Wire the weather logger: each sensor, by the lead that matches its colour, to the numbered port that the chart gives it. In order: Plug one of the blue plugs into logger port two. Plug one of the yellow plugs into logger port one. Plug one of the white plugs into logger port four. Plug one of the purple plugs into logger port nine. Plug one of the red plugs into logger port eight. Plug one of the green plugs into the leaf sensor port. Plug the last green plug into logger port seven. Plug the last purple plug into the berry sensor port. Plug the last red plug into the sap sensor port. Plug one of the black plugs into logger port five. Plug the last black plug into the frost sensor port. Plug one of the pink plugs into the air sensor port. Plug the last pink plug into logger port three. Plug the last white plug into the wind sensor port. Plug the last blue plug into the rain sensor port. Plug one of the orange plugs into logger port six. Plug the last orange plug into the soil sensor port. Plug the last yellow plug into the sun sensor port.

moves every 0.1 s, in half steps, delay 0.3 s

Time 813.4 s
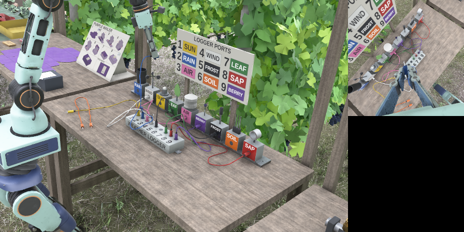C527 R484631658531595501511497401011e394570602

R449516620500484500500e520522550
R449528620500484500500
R453540615503484500500
R454550614503484500500
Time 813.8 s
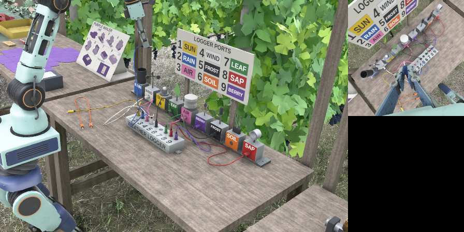C527 R473630685530595504523497403011e397573612

R455562607503484500500
R458574604501482498500
R463584595501482498500
R464594588503484500500
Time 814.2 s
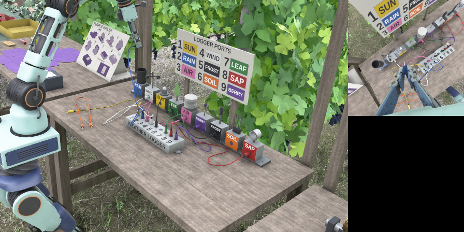C527 R462640710529595508535497406011e401580625

R469604579504484498500
R472608569504484498500
R476616558504484498500
R481622552504484498500
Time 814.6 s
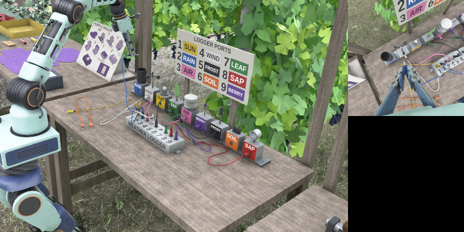C527 R453659730528595511546497411011e402589639

R486622541504484501500
R489624531504484501500e520544526
R497618524504486498500e522544524
R503608521504488498500
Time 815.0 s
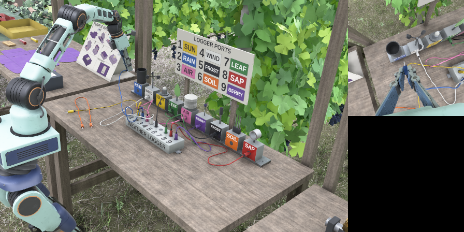C527 R448685743528595517556498417011e403599649

R507586517503490500500
R511564512503494500500
R511536509
R509518505
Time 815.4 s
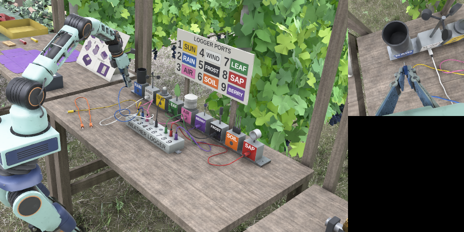C527 R447710749526594521564500423011e407609655

R504506501
hold
R500500500
hold
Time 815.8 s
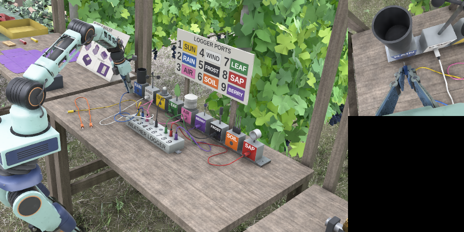C527 R449717751526594523566500424011e409615658

hold
R503500500
R508500499
R513500501
R516498503
R516498506
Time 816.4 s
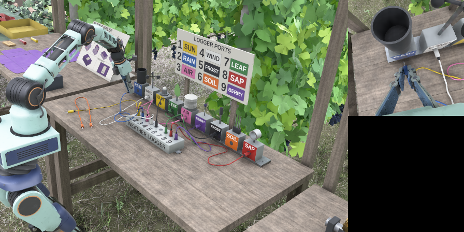C527 R450717751526594523566500424011e409616658

R515500507
R515500510501500498500
R515498510
R518496516503500497500
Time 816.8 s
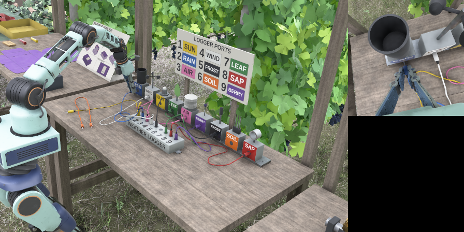C527 R453717751526594523566500424011e411618658

R522494517504500495500
R524492518505500494500
R527490521508500494500
R527490521
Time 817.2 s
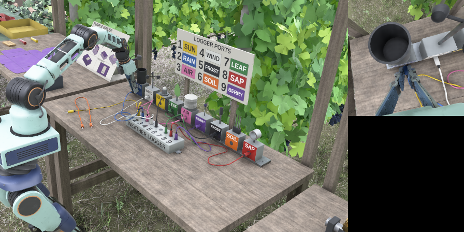C527 R455717753526594522565500424011e412621659

R530490521
R527490521507500492500
R524490518
R518492513507500495500
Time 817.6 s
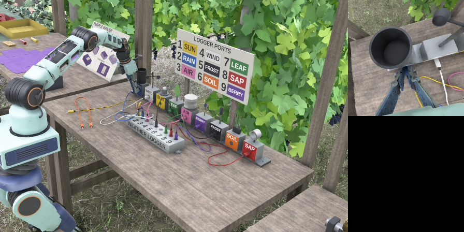C527 R457717754526594523565500424012e412623660

R512494508505500497500
R510496506
R510496506503500497500
hold
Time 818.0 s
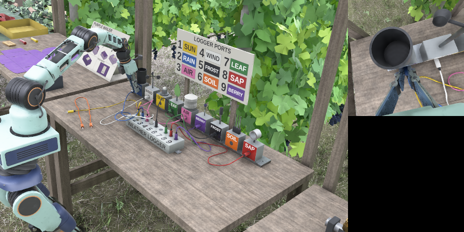C527 R457717754526594523565500424011e412623660

hold
R503498503501500498500
R497498497500500500500
hold
R495498496500500500511
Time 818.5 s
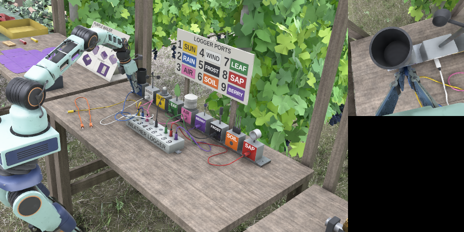C527 R457717754526594523565500424011e412623660

hold
R498500499
hold
R500500500
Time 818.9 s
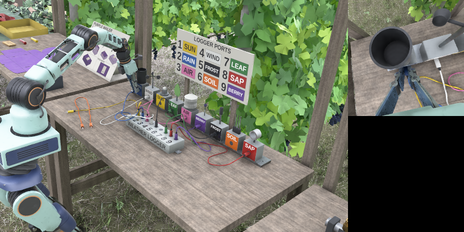C527 R456717754526594523566500424014e412622660

R498490499
R495480496
R491464489496498499500
R486448483493494499500
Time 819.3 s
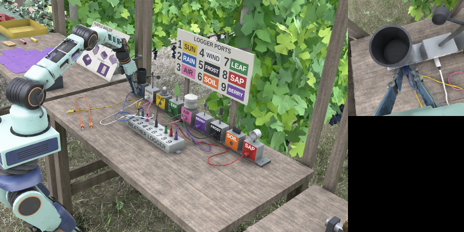C527 R456717754526594523566500424022e412621659

R478430473486488498500
R472422459476484497500
R461428445467478498500
R450442430459472499505
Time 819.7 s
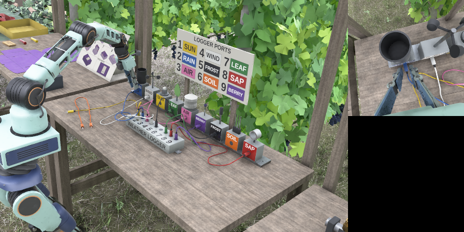C527 R454709752526594521567498426023e410616657

R440462413455468500500
R435480401455468503500
R432492396455468506500e485466481
R429498393452468509500
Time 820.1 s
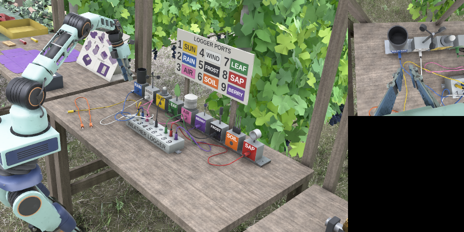C527 R446694740526596504578481440023e405607654

R429502393453468512500
R430506394454468516500
R438520401456470517500
R443538410455472519500
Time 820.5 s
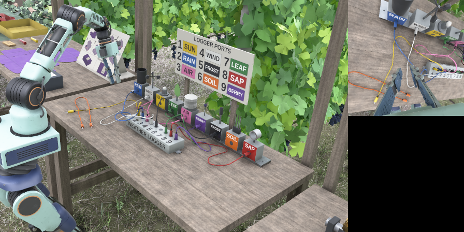C527 R432691717525594479590469470027e401599650

R446560422455474522500
R453576432458476524500
R464580444462478522500
R473572461470482519500
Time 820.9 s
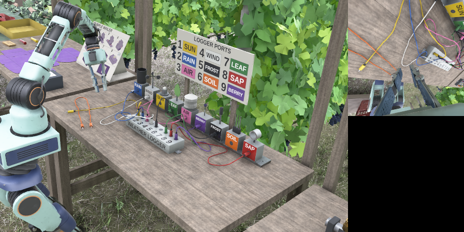C527 R418695696523586454597475502027e399597649

R483552474480490514500
R489532482486494509500
R495516490
hold
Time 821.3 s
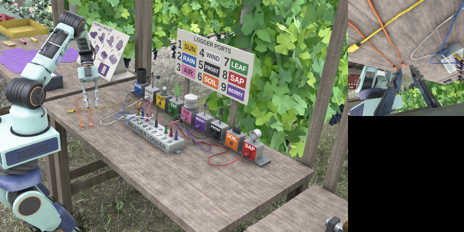C527 R410712684519574435597494523027e400609658

R500500500
hold
R498500499
R501502490
